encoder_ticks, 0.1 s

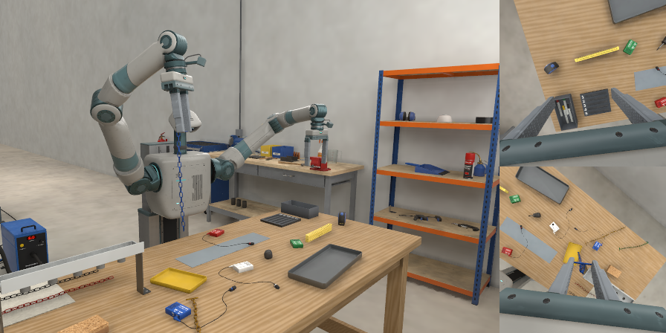R joints 148 31 -115 59 -53 112 -4, 584 -316 541, 14 5 -99, 52 -85 3, 39. L joints -4 122 18 93 124 -100 12, 447 553 342, 0 0 -100, 0 -100 0, 128. Torso joints 628. Base. Camera 1555 -935 600, -72 67 -15, 68 73 1
3727,2405,741,2723,1446,3328,2000,39,2005,3439,2253,3107,3453,914,2189,128,628,0,0,2048

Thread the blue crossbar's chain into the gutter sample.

3759,2466,695,2715,1410,3346,1985,33,2006,3439,2252,3108,3453,914,2189,128,628,0,0,2048
